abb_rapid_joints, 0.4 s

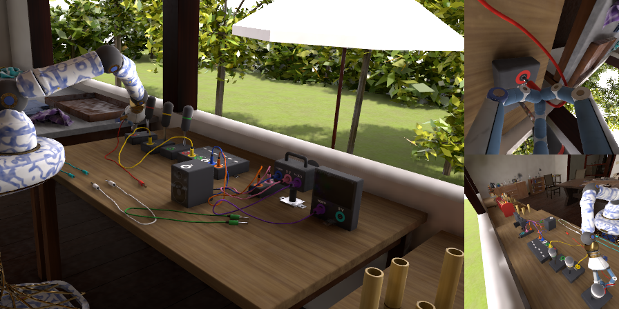R joints 18 66 45 83 15 20 -80, 667 259 848, 30 69 -66, 32 59 75, 1, tips 0 -9 130, 8 1 134, -9 2 134. Torso joints 515. Base. Camera -423 -1510 1376, 67 68 -31, 72 -69 5
MoveAbsJ [18.1,65.7,44.5,83.0,14.8,19.9,-79.7], vmax, fine, tool0;
g_MoveTo 1.0;
Set_thumb [0.0,-8.6,130.5];
Set_index [8.1,1.4,134.0];
Set_middle [-8.5,1.8,133.9];
Set_torso [514.7];
Set_base [0.0,0.0,0.0];

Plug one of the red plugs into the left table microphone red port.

MoveAbsJ [16.3,64.3,42.4,82.8,14.6,20.3,-78.0], vmax, fine, tool0;
g_MoveTo 0.0;
Set_thumb [0.0,-4.2,127.5];
Set_index [-6.7,-3.6,123.5];
Set_middle [6.3,-3.4,122.8];
